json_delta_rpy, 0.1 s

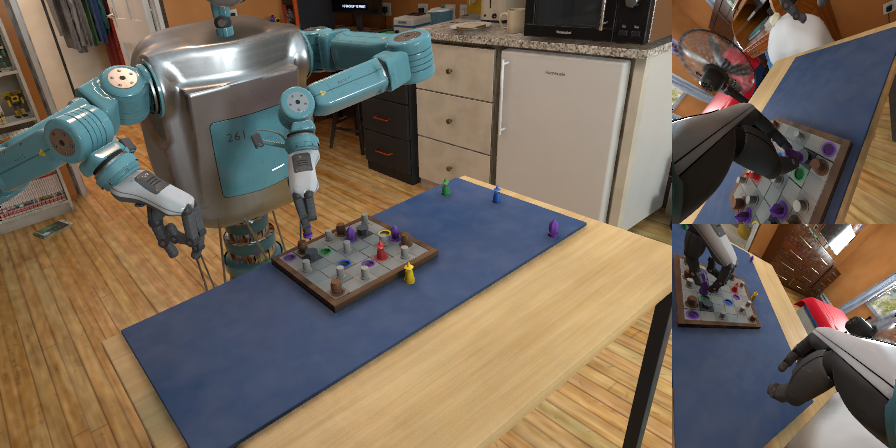R 512 -311 948, 0 0 -100, 79 62 0, 12, tips 15 28 124, 15 67 126, 7 43 74. L 459 -61 873, 0 0 -100, -89 46 0, 4, tips 15 -32 124, 16 -57 126, 6 -45 66. Base. Camera 1234 -482 1341, -74 47 -48, 58 81 -11

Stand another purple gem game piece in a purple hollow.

{"left": {"position": {"x": -5.1, "y": -8.9, "z": -9.0}, "rotation": {"roll": 0.1, "pitch": 0.0, "yaw": -0.5}, "grip": 0.00}}
